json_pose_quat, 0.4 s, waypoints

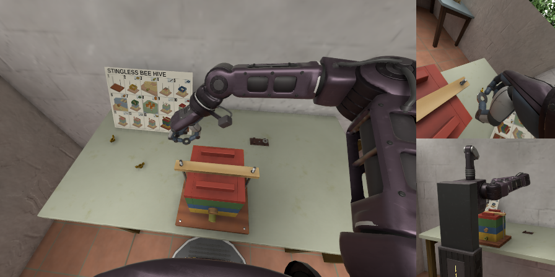R 394 93 273, 0 1 -100, -26 97 1, 10, tips 15 23 91, 15 53 92, 5 37 53, -9 35 47, -18 35 43. Base. Camera 126 5 645, 60 5 -80, 8 -100 0
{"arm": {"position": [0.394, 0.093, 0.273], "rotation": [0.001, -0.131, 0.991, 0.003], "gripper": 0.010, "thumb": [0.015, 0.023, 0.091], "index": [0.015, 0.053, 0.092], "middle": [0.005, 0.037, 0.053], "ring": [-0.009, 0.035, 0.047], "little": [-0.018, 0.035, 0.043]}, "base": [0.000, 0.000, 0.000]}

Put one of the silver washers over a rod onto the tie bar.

{"arm": {"position": [0.340, 0.101, 0.266], "rotation": [0.002, -0.203, 0.979, -0.001], "gripper": 0.000, "thumb": [0.014, 0.027, 0.088], "index": [0.016, 0.046, 0.089]}}
